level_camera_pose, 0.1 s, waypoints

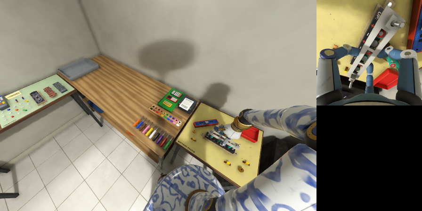R 414 655 265, 0 100 0, 60 0 80, 38, tips 0 -31 133, 21 14 131, -21 14 131. Base. Camera 1504, 0 77 63, 100 0 0
R604664316500600500560500580038t500500500i500500500m500500500 B500500500

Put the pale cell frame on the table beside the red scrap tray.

R604664316501600500561499579023t500509496i497494498m502494498 B500501500
